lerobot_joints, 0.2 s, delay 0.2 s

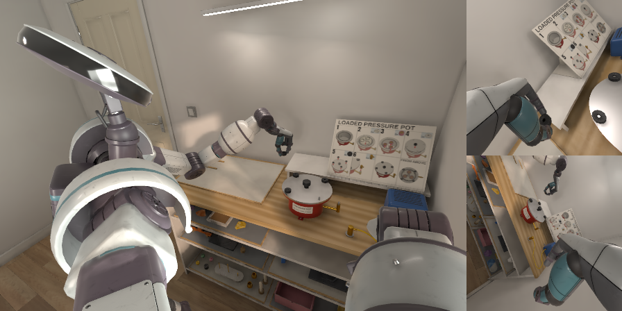R joints 46 103 -36 128 86 -35 -28, 545 -452 1138, 37 -27 -89, 58 81 -1, 34, tips 21 21 153, 21 96 155, 9 54 93. L joints 58 31 -23 93 29 -87 23, 829 286 1038, 1 0 -100, -100 -4 -1, 14, tips 21 -34 153, 23 -81 155, 9 -55 79. Torso joints 528. Base. Camera 76 -598 1640, 39 79 -46, 87 -49 -10
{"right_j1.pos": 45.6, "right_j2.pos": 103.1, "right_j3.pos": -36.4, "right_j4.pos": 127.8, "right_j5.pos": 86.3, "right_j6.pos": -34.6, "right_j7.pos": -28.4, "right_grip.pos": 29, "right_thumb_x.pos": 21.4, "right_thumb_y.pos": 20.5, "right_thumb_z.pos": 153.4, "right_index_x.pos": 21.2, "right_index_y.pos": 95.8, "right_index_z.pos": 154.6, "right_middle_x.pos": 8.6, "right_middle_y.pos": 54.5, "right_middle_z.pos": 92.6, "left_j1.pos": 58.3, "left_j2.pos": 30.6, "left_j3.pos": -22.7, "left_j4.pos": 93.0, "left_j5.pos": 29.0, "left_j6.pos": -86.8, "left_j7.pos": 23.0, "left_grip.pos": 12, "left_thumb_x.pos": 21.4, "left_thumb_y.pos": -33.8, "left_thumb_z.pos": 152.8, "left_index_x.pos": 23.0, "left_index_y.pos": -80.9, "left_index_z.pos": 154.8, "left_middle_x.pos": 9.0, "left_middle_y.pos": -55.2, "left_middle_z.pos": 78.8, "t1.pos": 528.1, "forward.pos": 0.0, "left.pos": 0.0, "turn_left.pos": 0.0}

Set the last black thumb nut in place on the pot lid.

{"right_j1.pos": 45.6, "right_j2.pos": 103.2, "right_j3.pos": -36.5, "right_j4.pos": 127.8, "right_j5.pos": 86.4, "right_j6.pos": -34.4, "right_j7.pos": -28.5, "right_grip.pos": 29, "right_thumb_x.pos": 21.4, "right_thumb_y.pos": 20.7, "right_thumb_z.pos": 153.4, "right_index_x.pos": 21.1, "right_index_y.pos": 95.8, "right_index_z.pos": 154.6, "right_middle_x.pos": 8.6, "right_middle_y.pos": 54.6, "right_middle_z.pos": 92.1, "left_j1.pos": 58.5, "left_j2.pos": 25.6, "left_j3.pos": -26.6, "left_j4.pos": 97.2, "left_j5.pos": 24.3, "left_j6.pos": -91.1, "left_j7.pos": 29.0, "left_grip.pos": 0, "left_thumb_x.pos": 22.1, "left_thumb_y.pos": -42.7, "left_thumb_z.pos": 150.8, "left_index_x.pos": 24.0, "left_index_y.pos": -72.3, "left_index_z.pos": 152.5, "left_middle_x.pos": 9.0, "left_middle_y.pos": -55.2, "left_middle_z.pos": 78.7, "t1.pos": 527.9, "forward.pos": 0.0, "left.pos": -0.1, "turn_left.pos": 0.0}
